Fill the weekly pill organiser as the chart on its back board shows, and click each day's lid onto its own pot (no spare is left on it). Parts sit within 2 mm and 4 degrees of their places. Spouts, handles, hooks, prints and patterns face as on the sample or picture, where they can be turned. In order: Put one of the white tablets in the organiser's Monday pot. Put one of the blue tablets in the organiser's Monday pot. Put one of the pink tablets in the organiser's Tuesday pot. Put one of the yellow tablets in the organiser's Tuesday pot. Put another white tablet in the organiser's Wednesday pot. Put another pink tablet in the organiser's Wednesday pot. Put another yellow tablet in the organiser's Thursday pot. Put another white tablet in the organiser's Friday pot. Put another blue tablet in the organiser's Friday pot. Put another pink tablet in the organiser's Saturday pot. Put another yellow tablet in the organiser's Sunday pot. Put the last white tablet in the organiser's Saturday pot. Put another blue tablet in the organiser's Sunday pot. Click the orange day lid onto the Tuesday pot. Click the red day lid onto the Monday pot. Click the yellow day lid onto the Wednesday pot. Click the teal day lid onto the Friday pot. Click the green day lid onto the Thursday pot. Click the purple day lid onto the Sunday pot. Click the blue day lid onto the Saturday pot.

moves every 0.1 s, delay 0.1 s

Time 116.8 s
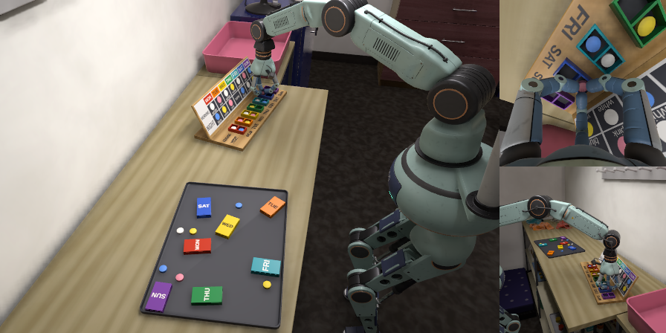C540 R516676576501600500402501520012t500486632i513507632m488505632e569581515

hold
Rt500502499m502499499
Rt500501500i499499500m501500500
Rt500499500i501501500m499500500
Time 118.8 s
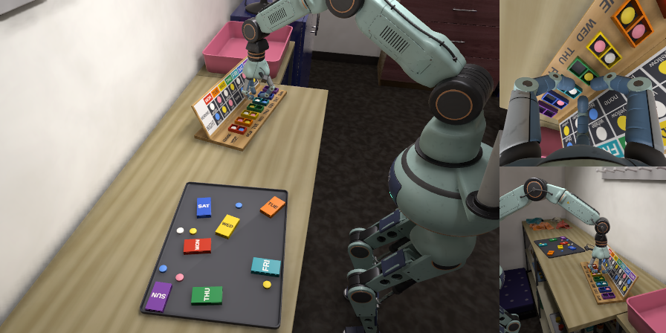C540 R508666548501600501402501521026t500479633i518510633m482511633e566562499

R485497448500501500500
R485497448500501500500
R485497448499501500500
R485498448499501500500
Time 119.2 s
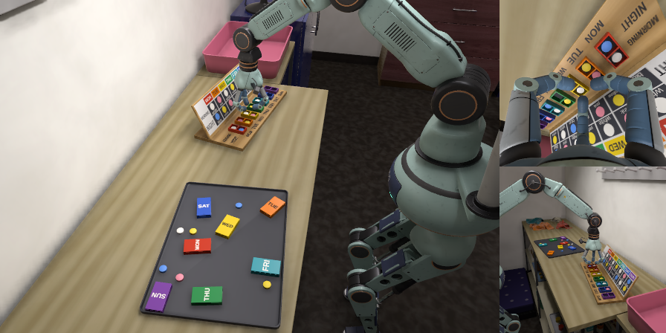C540 R501664525501600501403500523026t500479633i519510633m482511633e564555487

R485499447
R486500448499501500500
R485499449
R485500449499501500500
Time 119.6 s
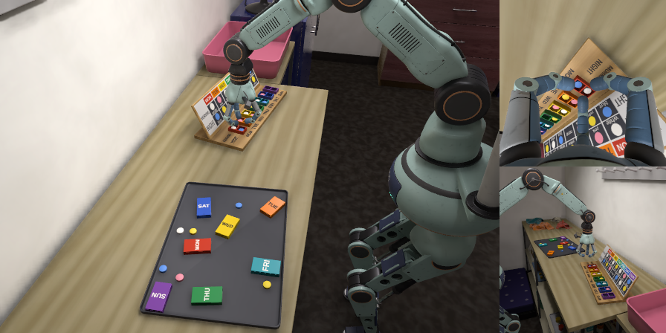C540 R494664502501600501403501524026t500479633i519510633m482511633e562552476

R485501447
R486501447500501500500
R486501448
R485502448
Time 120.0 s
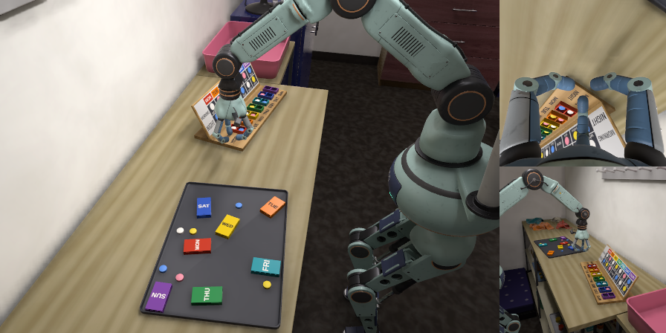C540 R488664479501600501403501526026t500479633i519510633m482511633e558553466

R484503447499501500500
R485503447
R486503448499501501500
R486504449
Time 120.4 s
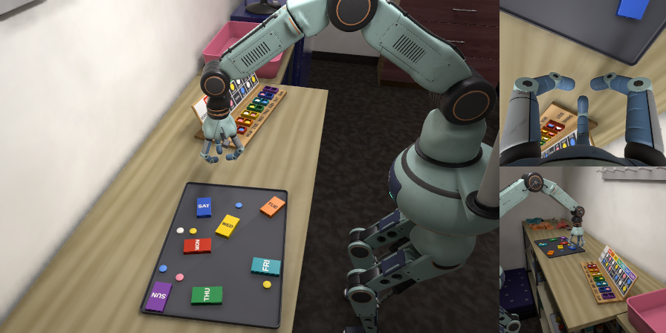C540 R481665456501600501404501527026t500479633i519510633m482511633e555557455

R485505449500501500500
R485506448500501500500
R485507448
R486507448499501501500
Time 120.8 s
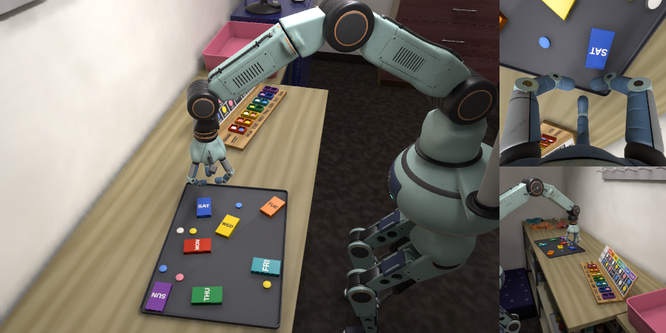C540 R474667433501600501404500528026t500479633i519510633m482511633e550564444

R487508453
R489509459
R491510467
R492510474
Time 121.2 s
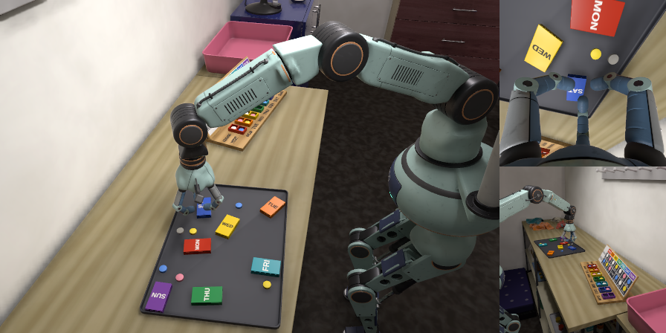C540 R469670412500600500404500529026t500479633i519510633m482511633e547576433

R495509484500501500500
R497508491
R498505496
hold
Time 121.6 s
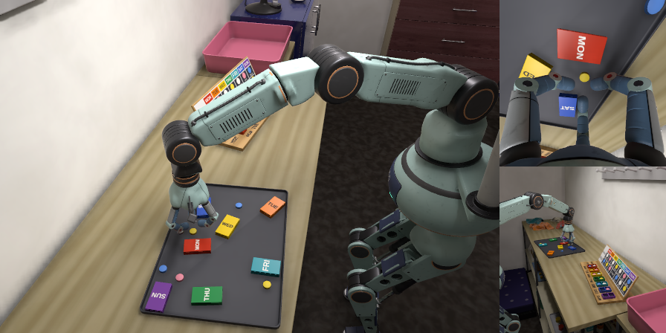C540 R466674404500600501405500530026t500479633i519510633m482511633e545585428

hold
R500506501
R499513501
R499514500
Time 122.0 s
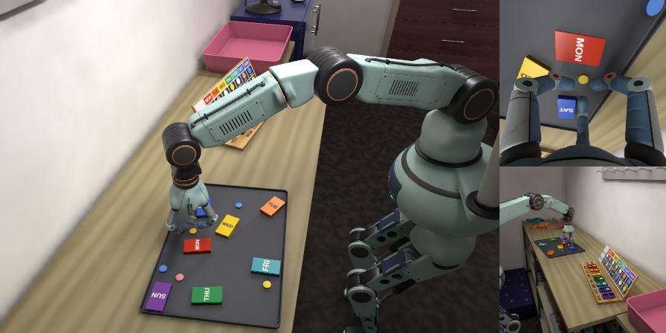C540 R466676404500600500405500530026t500479633i519510633m482511633e545586428

R499512500
R500509500
R500506500
hold
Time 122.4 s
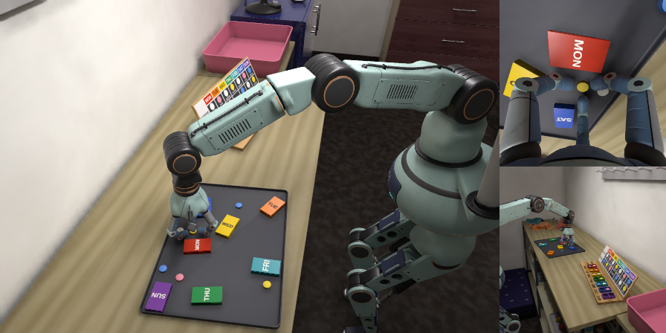C540 R466681404500600500405500530026t500479633i519510633m482511633e544589428

hold
Rt500505500i495498500m504497500
hold
Rt500505500i495497500m504497500
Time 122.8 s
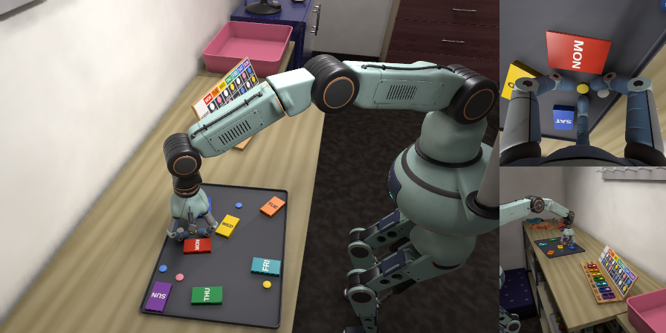C540 R466682404500600500405500530025t500480633i518510633m482510633e544590428

Rt500504500i495497500m504497500
Rt500504500i496497500m504498500
Rt500501500i498499500m505498500
Rt500500499i498498498m502499498
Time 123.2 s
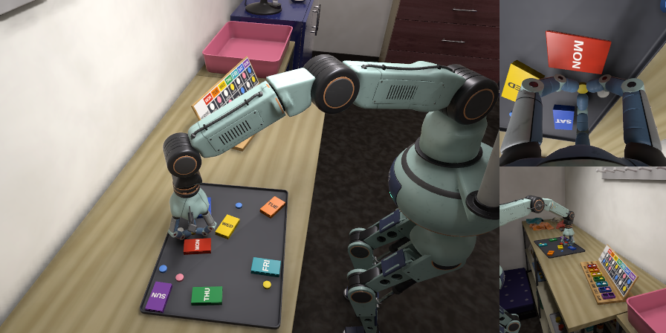C540 R466682404500600500405500530013t500485633i513507633m487507633e544589428

Rt500502497i495497496m504498496
Rt500502498i496498497m502499497
R501497501i497499498m501499499
R502493503m502499499
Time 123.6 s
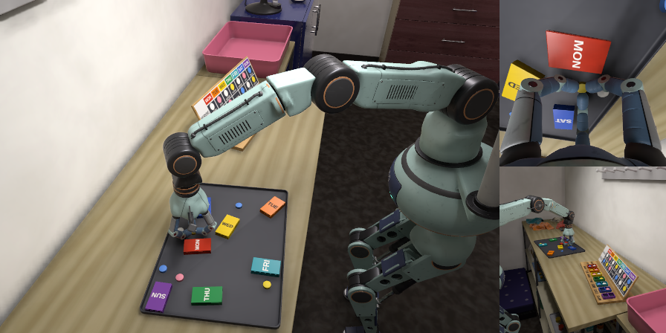C540 R466682404500600500405500530012t500485632i512507632m488507632e544589428

R504488507i498499499
R507486513
R511484522
R516483531
